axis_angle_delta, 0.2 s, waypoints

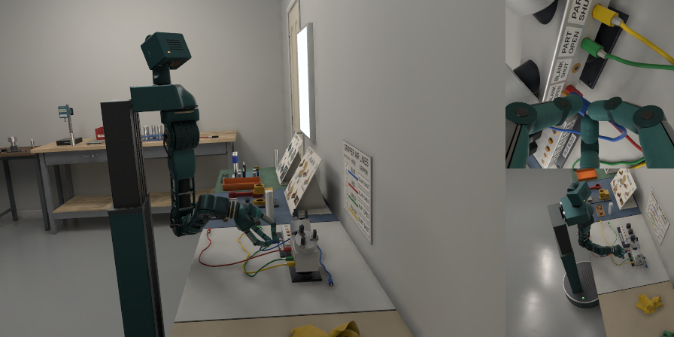R 347 -157 114, 62 9 -78, -78 23 -59, 8, tips 0 -18 152, 6 4 148, -10 6 150. Base. Camera 158 -1512 646, 10 97 -20, 99 -12 -6

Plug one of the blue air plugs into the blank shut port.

position: 1.2 -0.3 -2.8; rotation: -0.81 0.38 -0.45 8.2; gripper: 0.0; thumb: 0.0 0.0 0.0; index: -1.2 -0.7 -0.9; middle: 1.0 -0.6 -0.6
